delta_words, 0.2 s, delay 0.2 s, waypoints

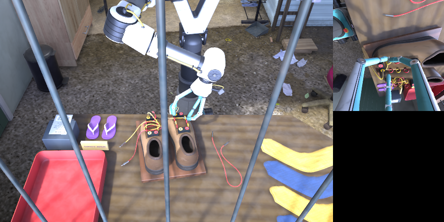R 75 929 855, -30 95 -8, -52 -23 -82, 38, tips 0 -9 200, 4 6 198, -52 30 200. Base. Camera 1835, -1 72 69, 100 2 0

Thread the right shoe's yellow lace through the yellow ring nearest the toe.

R right 7 up 2 away 1 ccw 3 close 15t500504499i492492497m501500500 B500500500
